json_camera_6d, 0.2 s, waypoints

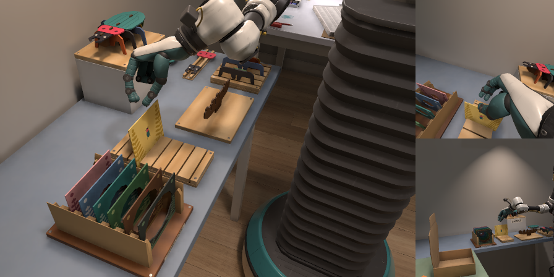R -135 -82 693, -29 93 22, -92 -34 20, 11, tips 15 34 124, 24 60 125, 6 60 125, -10 41 66, -21 40 59. Base. Camera 540, 4 -76 -65
{"arm": {"position": [-0.135, -0.082, 0.693], "rotation": [-0.261, 0.145, -0.954, -0.920, -0.336, 0.201], "gripper": 0.011, "thumb": [0.015, 0.034, 0.124], "index": [0.024, 0.060, 0.125], "middle": [0.006, 0.060, 0.125], "ring": [-0.010, 0.041, 0.066], "little": [-0.021, 0.040, 0.059]}, "base": [0.000, 0.000, 0.000]}

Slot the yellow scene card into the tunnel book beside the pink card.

{"arm": {"position": [-0.119, -0.101, 0.723], "rotation": [-0.234, 0.008, -0.972, -0.913, -0.347, 0.217], "gripper": 0.011, "thumb": [0.015, 0.033, 0.124], "index": [0.024, 0.060, 0.125], "middle": [0.007, 0.061, 0.125], "ring": [-0.010, 0.040, 0.066], "little": [-0.022, 0.040, 0.059]}, "base": [0.000, 0.000, 0.000]}
